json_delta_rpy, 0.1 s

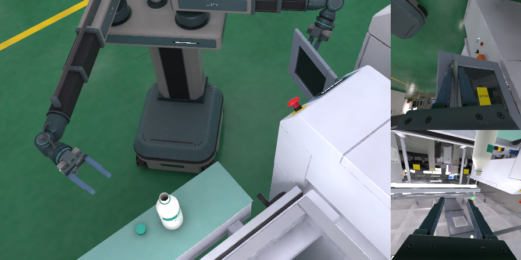R 885 37 1160, 48 87 5, -87 49 0, 54. L 195 637 971, 57 -35 -74, 52 85 0, 16. Camera 1350 492 2229, -53 -16 -84, -15 98 -9

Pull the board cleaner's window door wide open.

{"left": {"position": {"x": 0.3, "y": 0.2, "z": -0.2}, "grip": 0.34}}
